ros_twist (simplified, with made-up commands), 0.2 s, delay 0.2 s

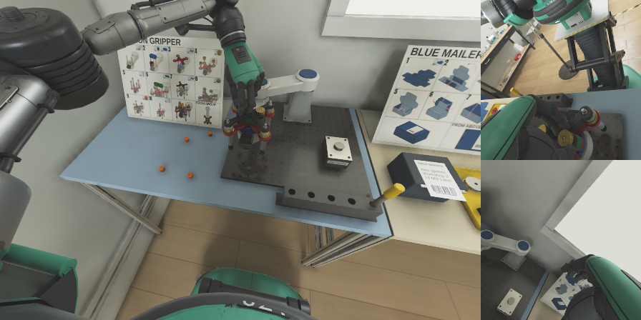R 478 -214 497, 0 0 -100, 100 0 0, 96, tips 15 -12 123, 21 106 124, 4 106 125, -13 107 122, -28 104 102. L 531 99 190, 0 0 -100, 79 61 0, 21, tips 18 -29 124, 25 -65 126, 6 -65 125, -10 -42 56, -22 -42 51. Base. Head 11 45. Camera 140 15 480, 59 14 -80, 19 -98 -3

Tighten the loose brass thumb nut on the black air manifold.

right_twist: {linear: {x: 0.000, y: 0.000, z: 0.000}, angular: {x: 0.00, y: 0.00, z: 0.00}}
right_gripper: {position: 0.096}
right_thumb: {thumb_x: 0.000, thumb_y: 0.000, thumb_z: 0.000}
right_index: {index_x: 0.000, index_y: 0.000, index_z: 0.000}
right_middle: {middle_x: 0.000, middle_y: 0.000, middle_z: 0.000}
right_ring: {ring_x: 0.000, ring_y: 0.000, ring_z: 0.000}
right_little: {little_x: 0.000, little_y: 0.000, little_z: 0.000}
left_twist: {linear: {x: 0.000, y: 0.005, z: 0.001}, angular: {x: -0.01, y: 0.03, z: 2.02}}
left_gripper: {position: 0.027}
left_thumb: {thumb_x: 0.000, thumb_y: 0.000, thumb_z: 0.000}
left_index: {index_x: 0.000, index_y: 0.000, index_z: 0.000}
left_middle: {middle_x: 0.000, middle_y: 0.000, middle_z: 0.000}
left_ring: {ring_x: 0.000, ring_y: 0.000, ring_z: 0.000}
left_little: {little_x: 0.000, little_y: 0.000, little_z: 0.000}
cmd_vel: {linear: {x: 0.000, y: 0.000}, angular: {z: 0.00}}
head: {pan: 0.00, tilt: 0.00}
